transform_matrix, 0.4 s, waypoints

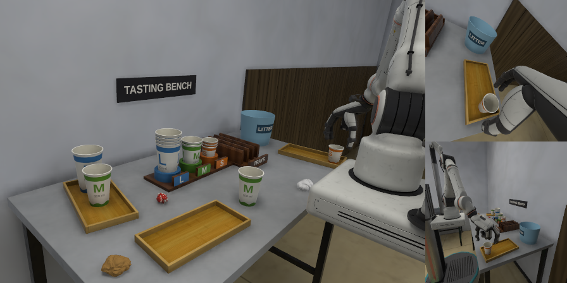R 320 -468 915, 0 0 -100, 86 -51 0, 103, tips 21 4 176, 34 128 178, 9 129 178, -14 57 94, -30 55 84. Base. Camera -41 828 1271, 61 -73 -31, -75 -65 7
matrix: 0.513 0.858 -0.002 0.320 0.858 -0.513 0.001 -0.468 0.000 -0.002 -1.000 0.915; gripper: 0.103; thumb: 0.021 0.004 0.176; index: 0.034 0.128 0.178; middle: 0.009 0.129 0.178; ring: -0.014 0.057 0.094; little: -0.030 0.055 0.084
base: 0.000 0.000 0.000

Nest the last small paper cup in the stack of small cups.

matrix: 0.513 0.858 -0.002 0.324 0.858 -0.513 0.003 -0.472 0.001 -0.004 -1.000 0.886; gripper: 0.064; thumb: 0.021 0.024 0.176; index: 0.034 0.106 0.178; middle: 0.009 0.109 0.178; little: -0.030 0.055 0.083
